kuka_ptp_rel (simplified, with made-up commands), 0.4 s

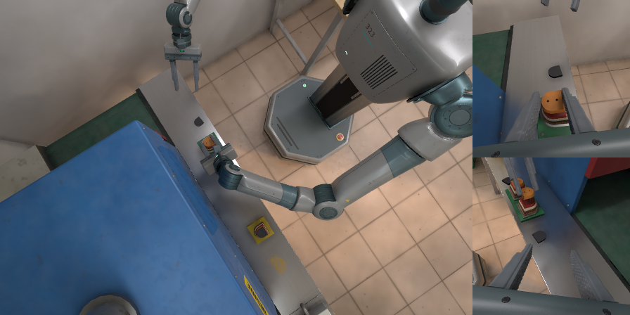R joints 35 69 -49 105 94 -45 -36, 594 -345 135, 39 56 -73, 82 -57 0, 68. L joints 50 13 -59 79 76 -64 -43, 641 -121 94, 1 -69 -72, -100 -1 0, 40. Torso joints 727. Base. Camera 640 80 1143, -6 -8 -100, -84 54 1

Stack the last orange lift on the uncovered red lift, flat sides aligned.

L: PTP_REL {A1 -0.65, A2 -0.17, A3 -0.11, A4 -0.86, A5 -0.12, A6 0.63, A7 -1.02}
L: GRIP(30.0)
